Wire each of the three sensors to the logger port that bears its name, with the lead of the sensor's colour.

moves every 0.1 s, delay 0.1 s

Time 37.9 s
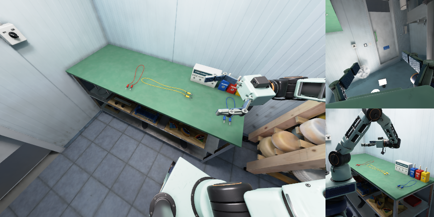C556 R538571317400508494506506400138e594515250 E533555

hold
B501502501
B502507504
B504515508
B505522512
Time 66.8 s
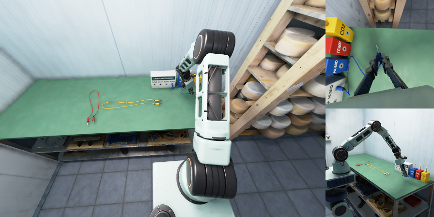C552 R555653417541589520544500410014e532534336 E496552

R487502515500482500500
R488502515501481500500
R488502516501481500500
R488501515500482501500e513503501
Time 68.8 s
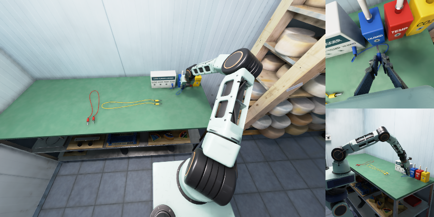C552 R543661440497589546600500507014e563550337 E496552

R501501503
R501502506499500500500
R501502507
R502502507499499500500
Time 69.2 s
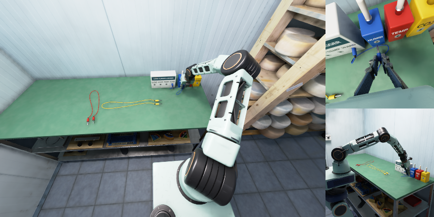C552 R543661442497589545600500507014e563551338 E496552

R501500508
R500500509500500500500
R499500510
R499500510
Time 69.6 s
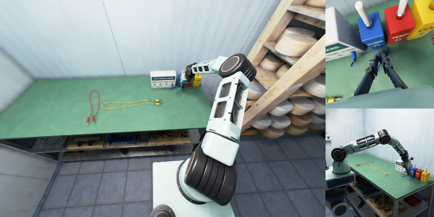C552 R543661445497589544600500507014e563555339 E496552

R498500510501500500500
R499499511
R499498513502500500500
R498498513503500500500
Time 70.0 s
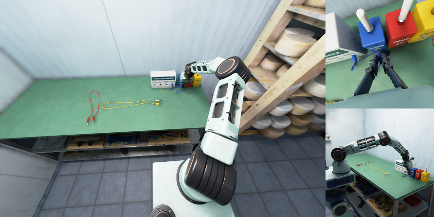C552 R543661449497590544600500507014e562558341 E496552

R498498514
R498498516
R498498518504499501500
R498498514
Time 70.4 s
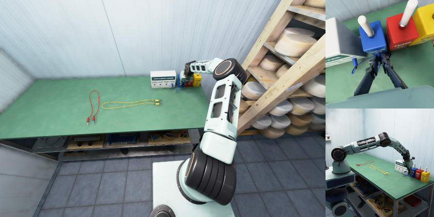C552 R543661452497589545600500507014e560561343 E496552

R498498513
R498497514504500500500
hold
hold
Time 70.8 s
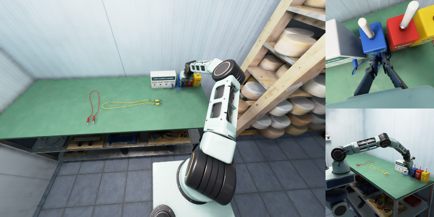C552 R543661453497590544600500507014e560562344 E496552

R498498510503500501500
R498499505502500501500
R499500502
R499501499501499500500
R499501498
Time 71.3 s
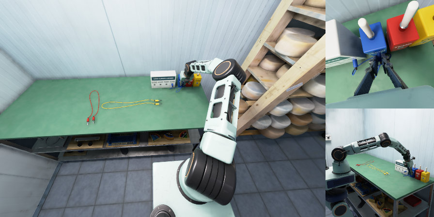C552 R543661452497589545600500507014e560561343 E496552

hold
hold
R499501498500500500513
hold
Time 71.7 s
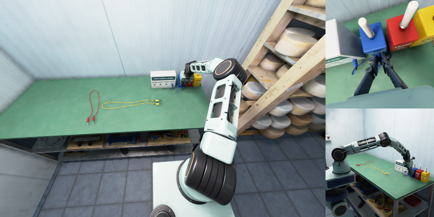C552 R543661452497589545600500507014e560561342 E496552

hold
hold
R500499500
R500496498
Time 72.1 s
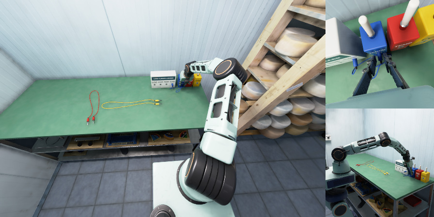C552 R543661451497589545600500507027e560560342 E496552

R500491495e506494496
R500484491e507486492
R497478487500502500500
R491478483500506500500
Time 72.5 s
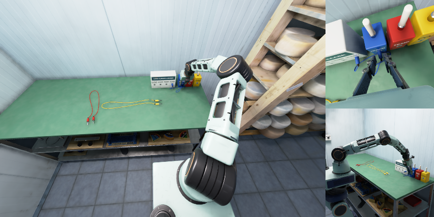C552 R542656448497589545600500507027e562557340 E496552

R484482481500509500500
R476489481500512500500
R470494480500516500500
R469496480500517500500
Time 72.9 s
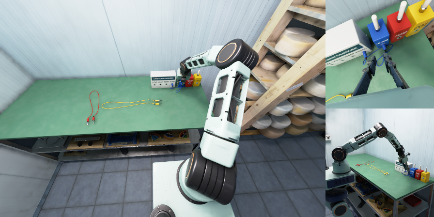C552 R534649441504589546600500491027e554543337 E496552

R468496480500518500500
R470497480500518499500e458486497
R469497480501518499500e461490496
R469498479501518499500e462493496
